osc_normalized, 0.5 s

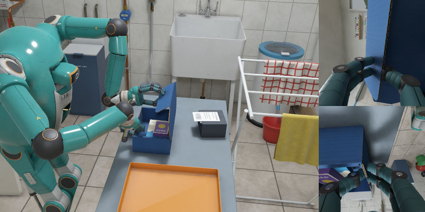R 431 -68 77, 1 62 -78, -100 2 1, 0, tips 0 -18 144, 12 -3 144, -12 -3 145. L 545 36 204, 98 -2 19, 19 -2 -98, 0, tips 0 13 145, 12 -3 145, -12 -3 145. Base. Camera 652 -1233 902, -8 86 -51, 99 10 2

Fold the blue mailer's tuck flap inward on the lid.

[0.000, 0.000, 0.000, 0.000, 0.000, 0.000, 1.00, 0.000, 0.000, 0.000, 0.000, 0.000, 0.000, 0.000, 0.000, 0.000, 0.013, -0.004, -0.030, 0.005, -0.108, -0.004, 1.00, 0.000, -0.009, -0.006, 0.000, -0.005, 0.008, 0.000, 0.000, 0.000, 0.000, 0.000, 0.000]
